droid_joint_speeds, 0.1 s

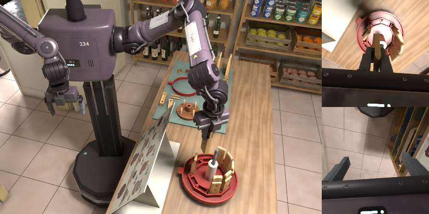R joints 153 13 -126 131 -37 36 -155, 322 -35 1097, 0 0 -100, 0 100 0, 110. L joints -27 133 7 83 -68 41 122, 474 506 1122, -1 0 -100, -29 96 0, 15. Torso joints 782. Base. Camera 1079 306 1856, -72 3 -70, 3 100 2

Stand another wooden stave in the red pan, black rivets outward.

[0.00, 0.00, 0.01, 0.00, 0.00, 0.00, 0.01, 0.00, -0.62, 0.35, 0.35, -0.49, 0.10, 0.25, 0.31, 1.00, 0.000, 0.000, 0.000, 0.00]
